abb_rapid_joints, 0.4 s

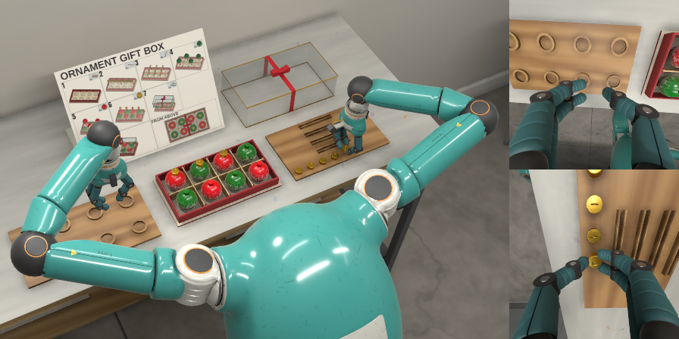R joints 128 113 -102 130 99 -79 38, 381 -374 39, 2 0 -100, 100 7 2, 11, tips 0 -16 145, 12 13 146, -12 13 146. L joints 118 95 -70 120 -72 97 -36, 430 300 132, 1 4 -100, 0 -100 -4, 23, tips 0 21 145, 12 -19 146, -12 -19 147. Torso joints 361. Base. Camera -585 524 1543, 53 -33 -79, -47 -88 5
T_ROB_R: MoveAbsJ [127.8,113.0,-101.6,129.8,98.6,-78.6,37.6], vmax, fine, tool0;
T_ROB_R: g_MoveTo 11.3;
T_ROB_R: Set_thumb [0.0,-15.7,145.4];
T_ROB_R: Set_index [11.5,12.6,146.0];
T_ROB_R: Set_middle [-11.5,12.8,146.5];
T_ROB_L: MoveAbsJ [117.9,94.8,-70.2,119.7,-71.8,96.8,-36.5], vmax, fine, tool0;
T_ROB_L: g_MoveTo 22.5;
T_ROB_L: Set_thumb [0.0,20.6,145.4];
T_ROB_L: Set_index [11.5,-19.1,146.4];
T_ROB_L: Set_middle [-11.5,-19.0,146.5];
Set_torso [360.6];
Set_base [0.0,0.0,0.0];

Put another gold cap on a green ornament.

T_ROB_R: MoveAbsJ [134.1,104.2,-101.1,128.5,103.2,-81.4,28.1], vmax, fine, tool0;
T_ROB_R: g_MoveTo 0.0;
T_ROB_R: Set_thumb [0.0,-5.5,141.1];
T_ROB_R: Set_index [11.5,6.6,143.8];
T_ROB_R: Set_middle [-11.5,6.1,144.1];
T_ROB_L: Set_thumb [0.0,20.7,145.4];
T_ROB_L: Set_index [11.5,-18.9,146.4];
T_ROB_L: Set_middle [-11.5,-19.4,146.5];
Set_base [-0.2,0.1,0.0];
